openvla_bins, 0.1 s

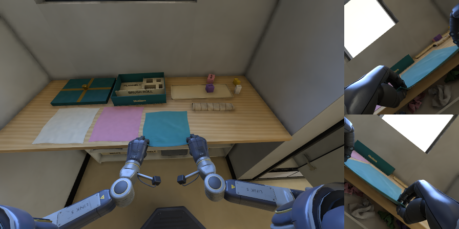R 85 141 635, -12 5 99, -14 -99 3, 0, tips 15 41 122, 21 56 125, 4 56 124, -13 53 122, -28 55 109. L -126 148 627, 5 4 100, -6 100 -4, 0, tips 16 -45 122, 22 -56 125, 4 -55 124, -13 -52 122, -28 -54 109. Base. Camera 1414, 0 -67 -74

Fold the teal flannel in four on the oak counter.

128 127 127 128 128 128 0 128 128 128 128 128 128 128 128 128 128 128 128 128 128 128 128 127 127 128 128 128 0 128 128 128 128 128 128 128 128 128 128 128 128 128 128 128 128 128 128
